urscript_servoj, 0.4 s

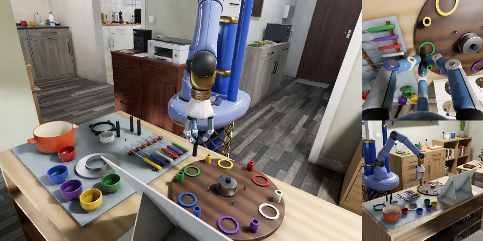R joints -45 27 -11 105 6 49 -18, 422 261 140, 0 -1 -100, 65 76 -1, 10, tips 0 -12 146, 12 7 146, -12 7 146. Torso joints 462. Base. Camera 997 620 531, -72 -54 -44, -62 79 6
servoj([-0.7809, 0.4636, -0.1906, 1.8344, 0.1039, 0.8628, -0.3221])
rq_move(236)
set_thumb([0.000, -0.012, 0.146])
set_index([0.012, 0.007, 0.146])
set_middle([-0.012, 0.007, 0.146])
set_torso([0.462])
set_base([0.000, 0.000, 0.0000])

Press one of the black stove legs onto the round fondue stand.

servoj([-0.9067, 0.6076, -0.1477, 1.5846, 0.1016, 0.9605, -0.1376])
rq_move(255)
set_thumb([0.000, -0.006, 0.143])
set_index([0.005, 0.003, 0.142])
set_middle([-0.005, 0.003, 0.142])
